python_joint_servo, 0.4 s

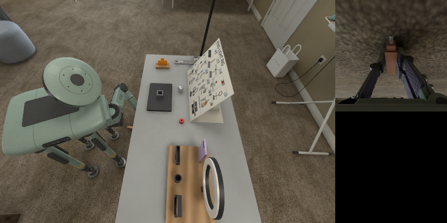R joints -76 83 142 129 116 83 -31, 358 140 29, -42 27 -87, -53 -85 0, 23. Torso joints 107. Base. Camera 364 -641 1475, 22 50 -84, 92 -38 2
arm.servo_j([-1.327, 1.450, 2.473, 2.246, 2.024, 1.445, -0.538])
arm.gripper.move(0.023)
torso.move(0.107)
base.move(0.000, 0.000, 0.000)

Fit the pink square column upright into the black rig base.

arm.servo_j([-1.416, 1.595, 2.379, 2.384, 1.943, 1.412, -0.411])
arm.gripper.move(0.000)
torso.move(0.106)
